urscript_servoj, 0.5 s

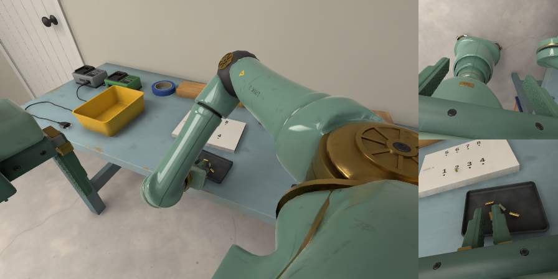R joints 96 43 -134 117 102 -142 41, 400 -403 36, 17 -85 -50, -98 -20 0, 12. L joints 129 6 -91 102 -92 104 -118, 346 -45 306, 0 0 -100, 0 -100 0, 110. Torso joints 301. Camera 129 -68 523, 43 -61 -67, -82 -58 0
servoj([1.6761, 0.7570, -2.3312, 2.0439, 1.7856, -2.4754, 0.7149]) # right
rq_move(226) # right
servoj([2.2592, 0.1027, -1.5908, 1.7780, -1.6078, 1.8140, -2.0583]) # left
rq_move(0) # left
set_torso([0.301])

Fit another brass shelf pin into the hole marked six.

servoj([1.6119, 0.7707, -2.3172, 2.0143, 1.6795, -2.4386, 0.6629]) # right
servoj([2.2593, 0.1019, -1.5909, 1.7771, -1.6077, 1.8141, -2.0585]) # left
